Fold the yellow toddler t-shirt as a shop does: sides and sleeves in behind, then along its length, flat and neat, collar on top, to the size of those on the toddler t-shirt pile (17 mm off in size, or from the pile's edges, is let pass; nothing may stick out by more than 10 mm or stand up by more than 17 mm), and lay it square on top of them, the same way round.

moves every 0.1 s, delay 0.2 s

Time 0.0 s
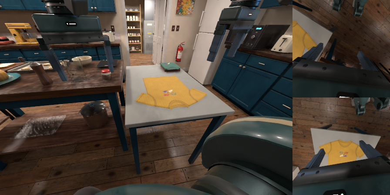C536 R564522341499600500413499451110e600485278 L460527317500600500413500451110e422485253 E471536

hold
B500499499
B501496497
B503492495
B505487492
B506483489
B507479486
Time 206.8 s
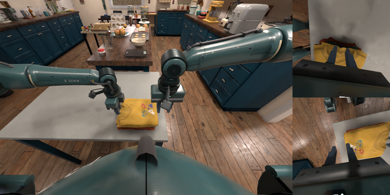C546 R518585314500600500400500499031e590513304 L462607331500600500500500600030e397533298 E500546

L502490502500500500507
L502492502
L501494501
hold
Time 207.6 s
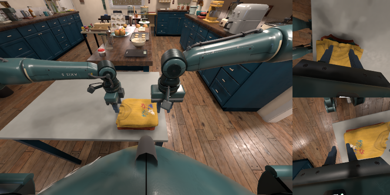C546 R518585314500600500400500499031e590513304 L463601332500600500500500600050e398530298 E500546

L508502499
L510502499500500500525
L510502499
L509502499500500500521
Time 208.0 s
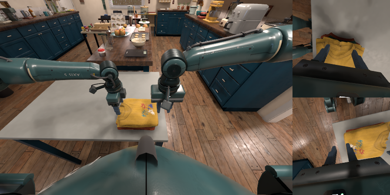C546 R518585314500600500400500499031e590513304 L466602331500600500500500600074e399530299 E500546

L507502500
L506503500500500500513
L505504500
L504506500
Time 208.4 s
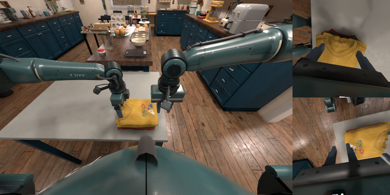C546 R518585314500600500400500499031e590513304 L469603331500600500500500600100e402531301 E500546

L503508500
L502510500e504500502
L501511500e504502502
L501510500
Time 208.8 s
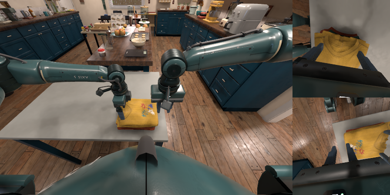C546 R518585313500600500400500499031e590513304 L471606331500600500500500600108e404532302 E500546

L500508500
L500506500
L500503500
hold
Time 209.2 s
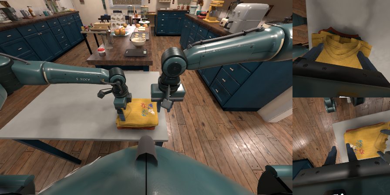C546 R518584314500600500400500499031e590512303 L471609331500600500500500600108e405532303 E500546

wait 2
L499500500
L498500500
L498500500
L497501500
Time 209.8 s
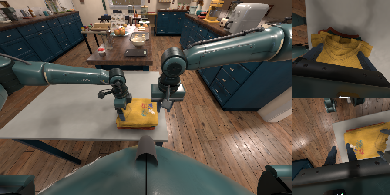C546 R518584314500600500400500499031e590512303 L471609331500600500500500600108e405533303 E500546

L497501500
L497501500
L498500500
L498500500
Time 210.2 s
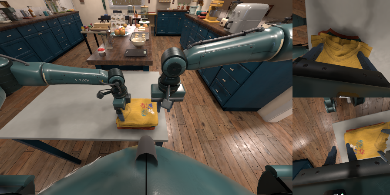C546 R518584314500600500400500499031e590512303 L470609331500600500500500600108e404533303 E500546

L497500500
hold
hold
hold
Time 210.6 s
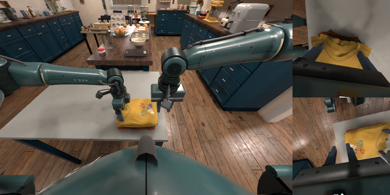C546 R518584314500600500400500499031e590512303 L469609331500600500500500600108e403533302 E500546

hold
L499501500
hold
L499502500
L499502500
L498501500
L497501500
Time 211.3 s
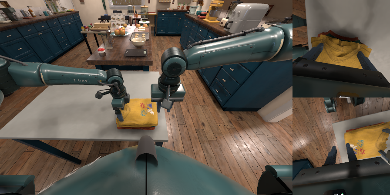C546 R518584314500600500400500499031e590512303 L469610331500600500500500600108e403533302 E500546

L496501500
hold
L498500500
L498500500
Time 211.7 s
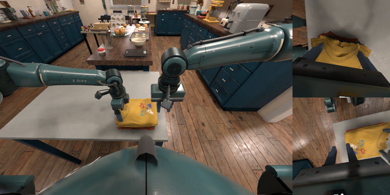C546 R518584314500600500400500499031e590512303 L468610331500600500500500600108e402533301 E500546

hold
hold
hold
hold
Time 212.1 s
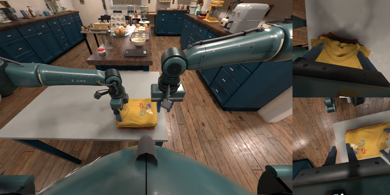C546 R518584314500600500400500499031e590512303 L467610331500600500500500600108e402533301 E500546

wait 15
L499496500
R500500500500500500506 L500491500
R501500500 L501485500
R503499500500500500515 L503481500
R505498500 L506480500
R506497500500500500518 L509481500
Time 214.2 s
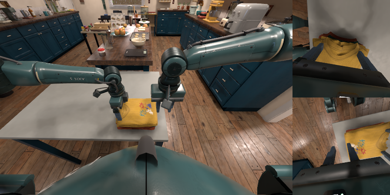C546 R518584313500600500400500499037e590512303 L467606331500600500500500600108e401531301 E500546

R508496500 L511481500
R509495500500500500519 L510481500
R509495499 L510481500
R510495500499500500514 L511481500
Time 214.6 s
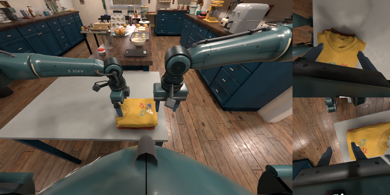C546 R521583314500600500400500499064e593512302 L470597331500600500500500600108e403528301 E500546

R511495500 L511482500
R511494500500500500511 L511482500
R511494500e508496493 L511481501
R511495500500500500505e510495492 L511482500
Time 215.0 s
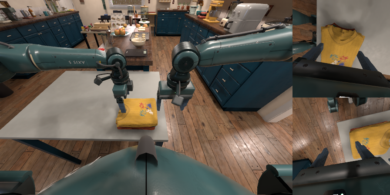C546 R525581314500600500400500499086e597512299 L475589331500600500500500600108e406524303 E500546

R509496500e507498494 L508486500
R507497500 L506490500
L503495500
L501498500
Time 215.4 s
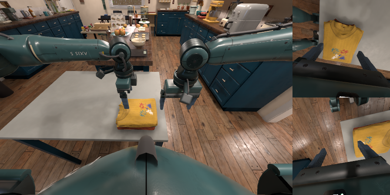C546 R529579314500600500400500499100e601511296 L479582331500600500500500600108e410521304 E500546

hold
hold
R502498499 L496498498
R504495499500500500503 L491495495
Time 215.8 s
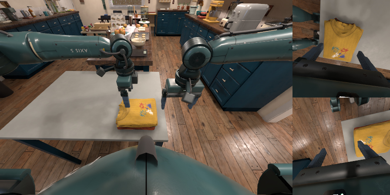C546 R530578314500600500400500499100e602511296 L480581331500600500500500600108e411520304 E500546

R505493498 L486492492
R506492497 L483490490
R507490497 L481489489
R508490497500501500503 L481488489
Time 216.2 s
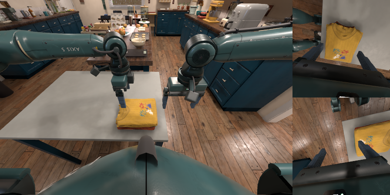C546 R532576313500600500400500499103e604511294 L476578329500600500500500600108e407519302 E500546

R508491497 L481488489
R508491497 L481489489
R507490497 L481489489e483495485
R507490497500500499503 L481488490e483494484
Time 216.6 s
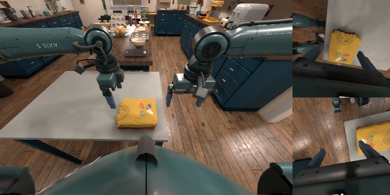C546 R535572312499600500400499500106e607510291 L467573324500600500500500600108e399517296 E500546

R508491497 L481489490
R507491497 L482489490
R506492498 L485491491
R505495498 L489494494
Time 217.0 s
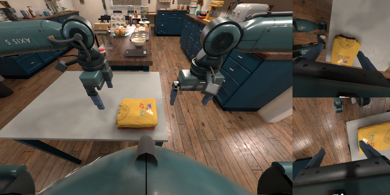C546 R539568310500600500400500500109e610509288 L459568319500600500500500600108e391516289 E500546

R502498499 L494497497
hold
hold
hold
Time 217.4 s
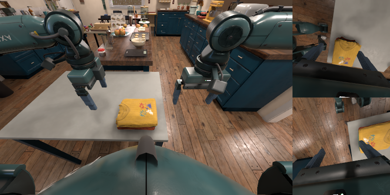C546 R540566310500600500400500500109e611509286 L455566317500600500500500600108e387516285 E500546

hold
hold
hold
hold
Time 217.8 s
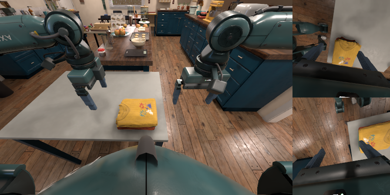C546 R540566310500600500400500500109e611509286 L455566317500600500500500600108e387516285 E500546

hold
hold
hold
hold
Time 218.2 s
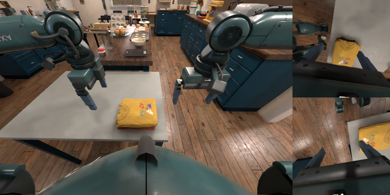C546 R540566310500600500400500500109e611509286 L455566317500600500500500600108e387516285 E500546

done
